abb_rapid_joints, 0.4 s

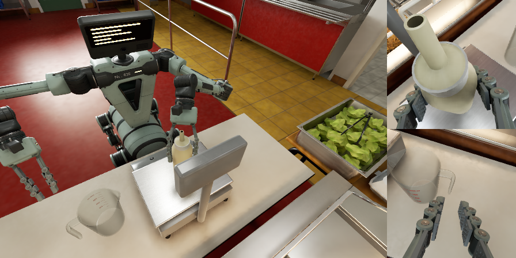R joints 79 98 -62 124 -94 62 23, 520 -400 912, 69 11 -72, 13 -99 -3, 26. L joints 79 27 -53 103 -121 84 31, 649 -4 960, 61 -40 -68, -55 -83 -1, 62. Torso joints 233. Camera 960 -174 1460, -58 39 -72, 52 85 4
T_ROB_R: MoveAbsJ [79.3,97.7,-62.2,124.0,-93.9,61.6,23.4], vmax, fine, tool0;
T_ROB_R: g_MoveTo 26.0;
T_ROB_L: MoveAbsJ [78.9,26.9,-52.7,103.4,-120.6,84.4,31.3], vmax, fine, tool0;
T_ROB_L: g_MoveTo 61.9;
Set_torso [232.6];

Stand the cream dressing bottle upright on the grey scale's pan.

T_ROB_L: MoveAbsJ [78.0,27.1,-53.1,103.9,-121.2,83.9,31.6], vmax, fine, tool0;
T_ROB_L: g_MoveTo 53.6;
